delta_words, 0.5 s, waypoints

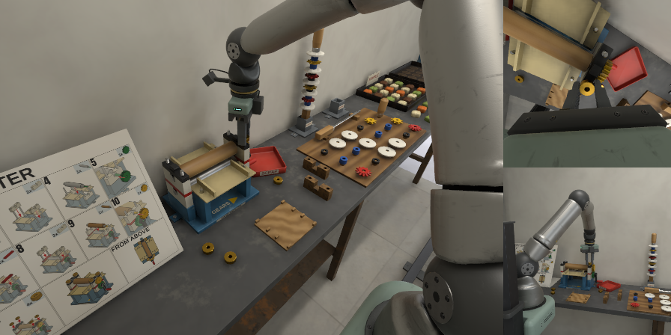R -11 395 627, 0 100 0, 23 0 97, 25. Base. Camera 569, 1 62 78, 100 -2 0

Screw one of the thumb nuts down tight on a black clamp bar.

R down 3 tipaway 0 open 11 B500500500
